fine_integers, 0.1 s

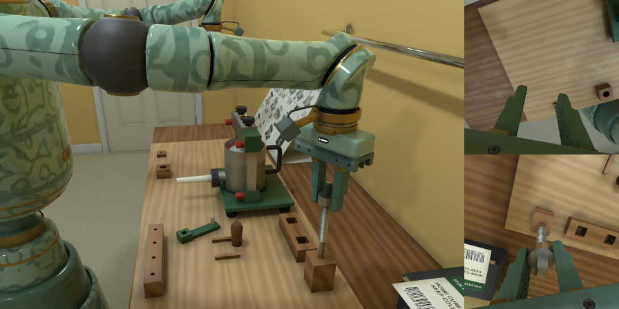R 639 -343 188, 0 -1 -100, -50 87 -1, 27. L 524 298 265, 0 0 -100, -52 -85 0, 36. Base. Camera 412 -822 485, 14 91 -39, 99 -15 -1
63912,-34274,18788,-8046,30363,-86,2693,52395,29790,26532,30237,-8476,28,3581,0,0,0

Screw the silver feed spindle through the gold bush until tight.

63976,-34277,20322,-8036,30381,-34,1695,52381,29792,26533,30236,-8475,33,3581,-13,-2,1
